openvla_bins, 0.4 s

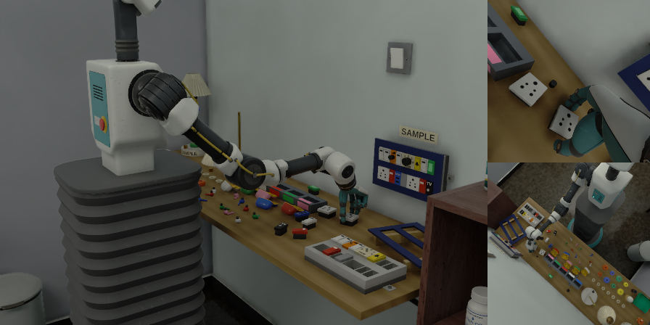R 351 176 1783, 1 96 27, 61 -22 76, 62, tips 14 8 125, 24 85 126, 6 85 125, -10 40 66, -21 39 60. Base. Camera 682, -1 -96 -27

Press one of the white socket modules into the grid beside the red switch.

128 128 128 128 128 128 143 128 131 128 128 124 128 128 124 128 128 128 128 128 128 128 128 128 128
